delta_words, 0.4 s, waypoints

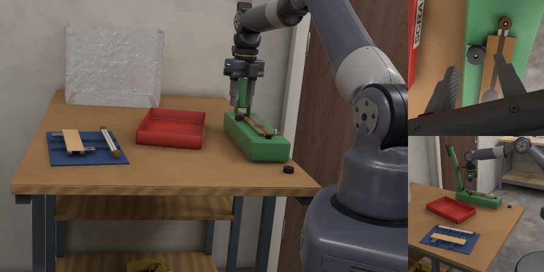R 131 284 1454, 1 100 0, 84 0 54, 45. Base. Camera 402, 2 26 96, 100 -8 0

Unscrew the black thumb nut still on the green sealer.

R down 20 tipaway 0 close 9 B500500500
